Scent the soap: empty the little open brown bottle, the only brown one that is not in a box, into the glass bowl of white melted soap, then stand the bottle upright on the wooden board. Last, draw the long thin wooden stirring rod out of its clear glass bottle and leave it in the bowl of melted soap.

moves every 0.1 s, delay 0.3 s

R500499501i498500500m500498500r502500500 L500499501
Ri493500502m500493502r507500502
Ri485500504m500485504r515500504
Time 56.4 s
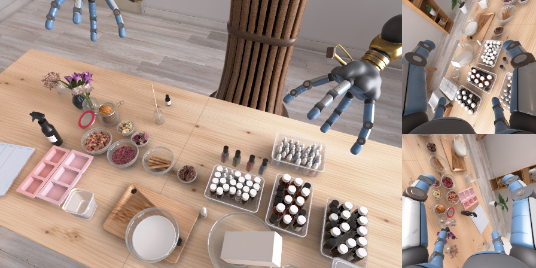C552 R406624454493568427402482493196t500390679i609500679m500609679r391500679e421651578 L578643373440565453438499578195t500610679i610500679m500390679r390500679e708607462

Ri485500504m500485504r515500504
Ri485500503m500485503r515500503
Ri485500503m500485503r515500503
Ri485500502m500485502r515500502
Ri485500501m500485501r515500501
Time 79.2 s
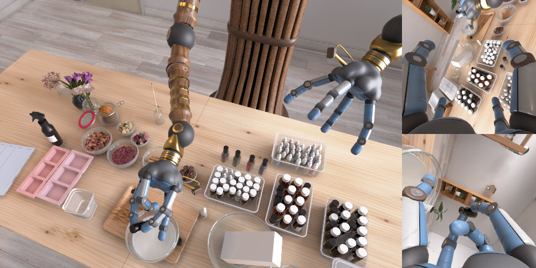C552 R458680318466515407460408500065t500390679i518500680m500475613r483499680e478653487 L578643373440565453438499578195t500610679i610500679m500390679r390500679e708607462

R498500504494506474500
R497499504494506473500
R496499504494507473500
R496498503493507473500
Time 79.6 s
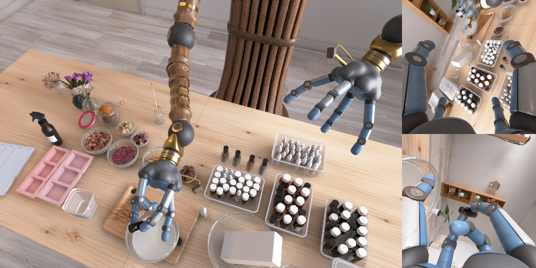C552 R457681318465517408444418506065t500390679i518500680m500475613r483499680e479653487 L578643373440565453438499578195t500610679i610500679m500390679r390500679e708607462

R496500504493507473500
R494500506494508473500e502500499
R494500507494508473500e501500499
R492501508493509473500
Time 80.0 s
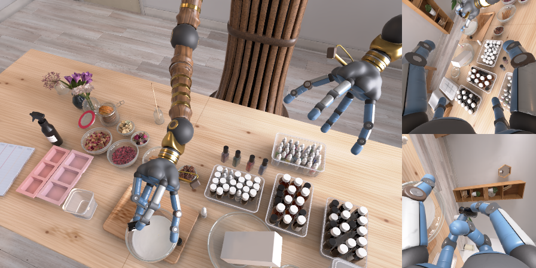C552 R456681319464523410417449520065t500390679i518500680m500475613r483499680e482655487 L578643373440565453438499578195t500610679i610500679m500390679r390500679e708607462

R490502508493509473500
R489503509494510473500
R488503511494511474500
R487503512494511474500
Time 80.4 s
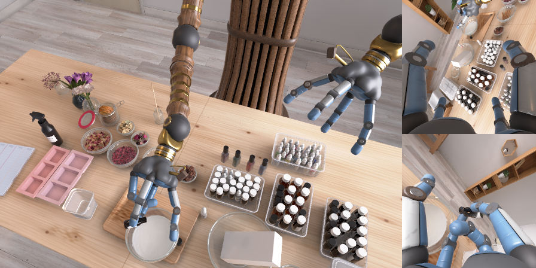C552 R453682321464529411407489535065t500390679i518500680m500475613r483499680e483656488 L578643373440565453438499578195t500610679i610500679m500390679r390500679e708607462

R486504513495511474500
R484503513495512474500
R484505514495513475500e500501501
R483505515495513475500
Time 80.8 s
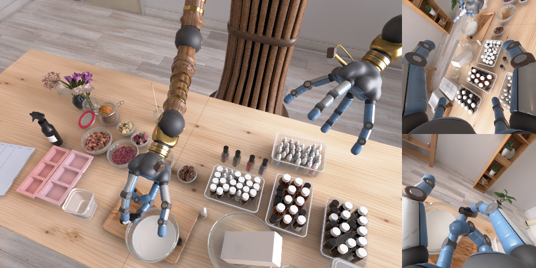C552 R449685325464536414417530548065t500390679i518500680m500475613r483499680e485659490 L578643373440565453438499578195t500610679i610500679m500390679r390500679e708607462

R481505516496513474500e504500499
R482504515496512474500e513499496
R483505515496513475500e519497493
R483507515496513475500e521496491
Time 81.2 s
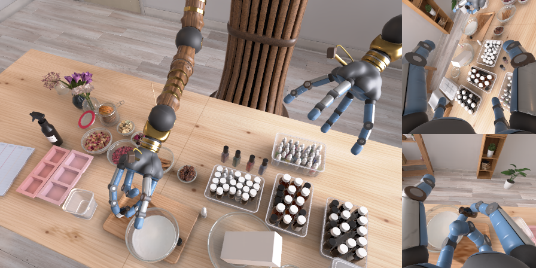C552 R440688332464545418450565558065t500390679i518500680m500475613r483499680e486661492 L578643373440565453438499578195t500610679i610500679m500390679r390500679e708607462

R483509515496513475500e519493490
R484519513496511479500e516493490
R487529511497509484500e512492490
R493538507499506490500e509492491
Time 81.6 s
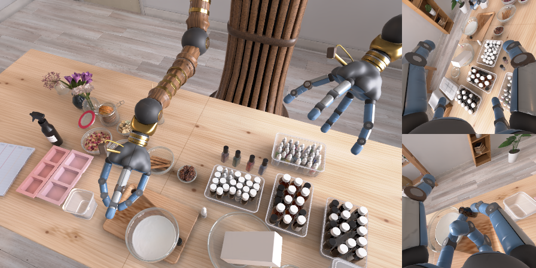C552 R434690337468552421485580559065t500390679i518500680m500475613r483499680e493661491 L578643373440565453438499578195t500610679i610500679m500390679r390500679e708607462

R497537503e507491490
R500535502e503491490
R500532502e496493493
R499523502
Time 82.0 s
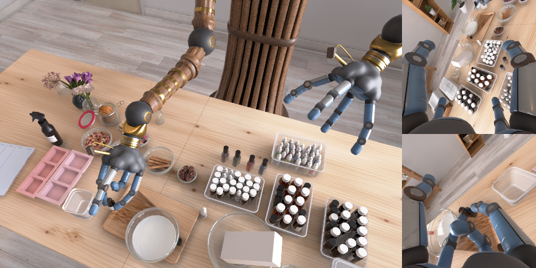C552 R429705341472557423515582555065t500390679i518500680m500475613r483499680e499658487 L578643373440565453438499578195t500610679i610500679m500390679r390500679e708607462

R499514502500500500500
R500505501
hold
R499499502
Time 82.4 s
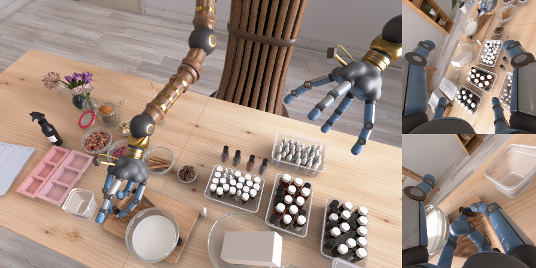C552 R429718341471557423514582555065t500390679i518500680m500475613r483499680e498657486 L578643373440565453438499578195t500610679i610500679m500390679r390500679e708607462

hold
hold
R500499502
Ri506500500r494500500
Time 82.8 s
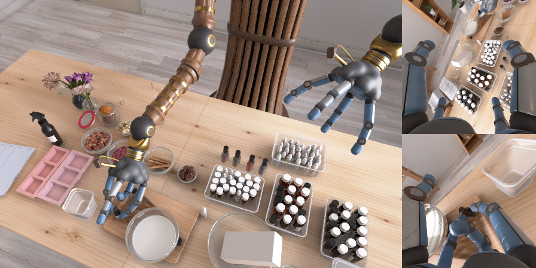C552 R429718341472557423514582555065t500390679i518500680m500475613r483499680e498657486 L578643373440565453438499578195t500610679i610500679m500390679r390500679e708607462

hold
Ri506500500r494500500
Ri506500500r494500500
Ri506500500r494500500
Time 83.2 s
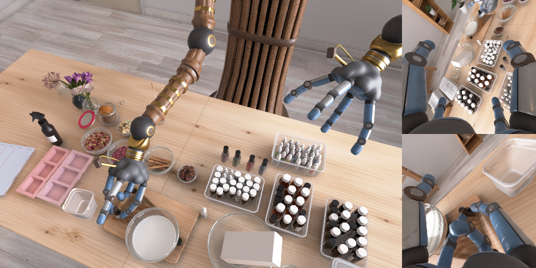C552 R429719341472557423515582555065t500390679i520500680m500475613r481499680e498657486 L578643373440565453438499578195t500610679i610500679m500390679r390500679e708607462

Ri506500500r494501500
Ri506500500r494501500
Ri504500499r495501499
Rr497500499
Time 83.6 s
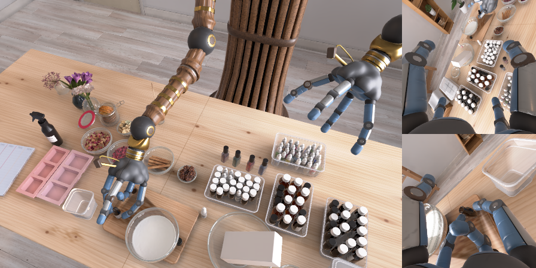C552 R429719341471557423515582555065t500390679i526500680m500475613r474499680e498657486 L578643373440565453438499578195t500610679i610500679m500390679r390500679e708607462

hold
hold
hold
hold
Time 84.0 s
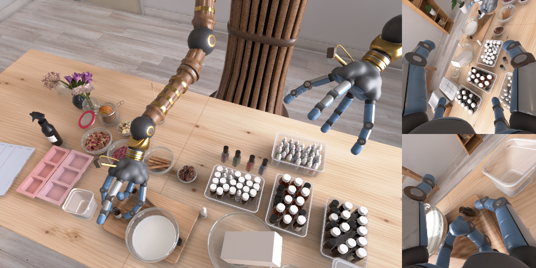C552 R429719341472557423515582555065t500390679i532500679m500475613r468500679e498657486 L578643373440565453438499578195t500610679i610500679m500390679r390500679e708607462

R500499501
R500500500
hold
R499499502
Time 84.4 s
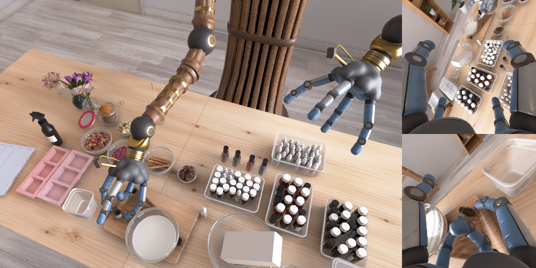C552 R429719341472557423515582555065t500390679i532500679m500475613r468500679e498657486 L578643373440565453438499578195t500610679i610500679m500390679r390500679e708607462

hold
hold
R500488503
R501476505
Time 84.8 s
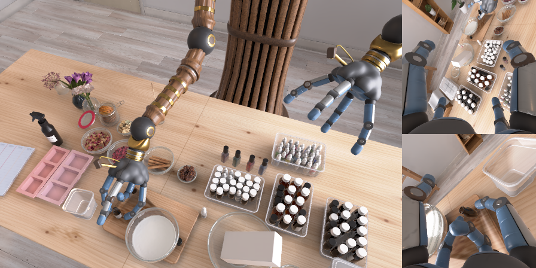C552 R429719341471557423515582555065t500390679i532500679m500475613r468500679e498657486 L578643373440565453438499578195t500610679i610500679m500390679r390500679e708607462

R502464506
R502458506
R501464505
R500476504
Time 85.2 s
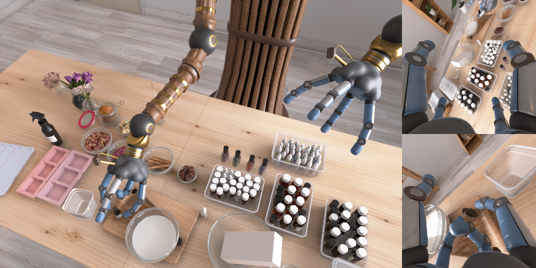C552 R429712342472557423515582555065t500390679i532500679m500475613r468500679e501659487 L578643373440565453438499578195t500610679i610500679m500390679r390500679e708607462

R500488503
R499496502
hold
hold
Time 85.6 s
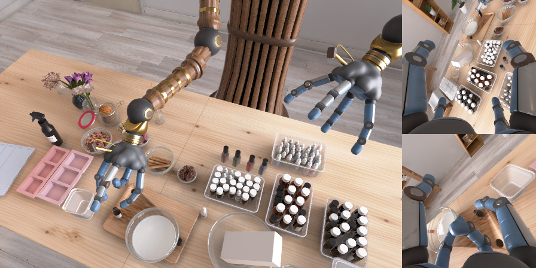C552 R430699344472557423515582555065t500390679i532500679m500475613r468500679e504659488 L578643373440565453438499578195t500610679i610500679m500390679r390500679e708607462

R502494512502502497500t500514501i498500500m500514533r502500500
R504489524505504495500t500521500m500555566e516502502
R506484536507506493500t500523499e529498499
R508481544509508491500t500519499e539490494
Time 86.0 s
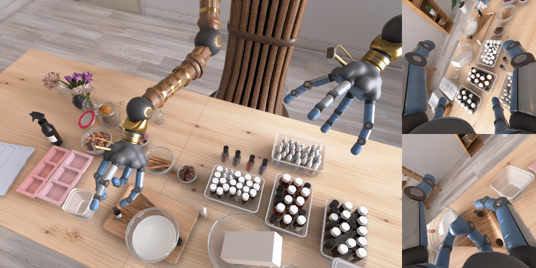C552 R430699344472557423515582555065t500390679i532500679m500475613r468500679e504659488 L578643373440565453438499578195t500610679i610500679m500390679r390500679e708607462

R510480549511509490500t500517500e540485491
R510481550512509490500t500515500e537480487
R508481549513509490500t500512500e535474483
R508482549513509490500t500512500m500501500e530473482
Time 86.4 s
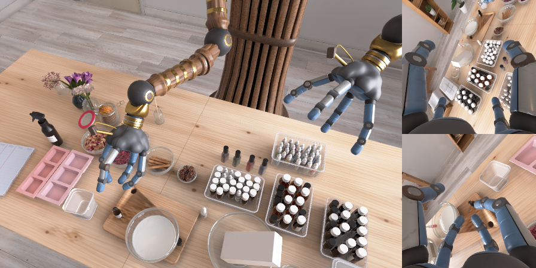C552 R433692361472568432530573561087t500420679i530500679m500527678r470500679e520658489 L578643373440565453438499578195t500610679i610500679m500390679r390500679e708607462

R509481550513509490500t500512500e521478486
R509481550513509489500t500512500
R508480550513509489500t500512500
R508480549513509489500t500513500e516468481
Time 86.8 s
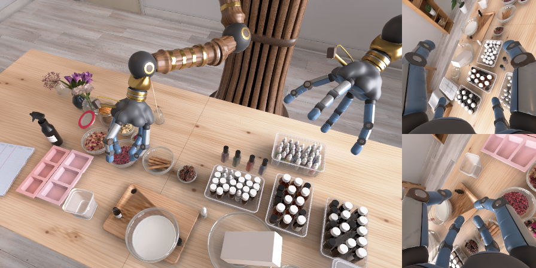C552 R437685380475580445545560566075t500435679i530500679m500529679r470500679e532652485 L578643373440565453438499578195t500610679i610500679m500390679r390500679e708607462

R508480549512509490500t500513500e524451473
R509480549512509490500t500513500e524441471
R509481550513509489500t500513500e518438472
R509481550513508489500t500502499i496500499m500497499r503500499e512438474
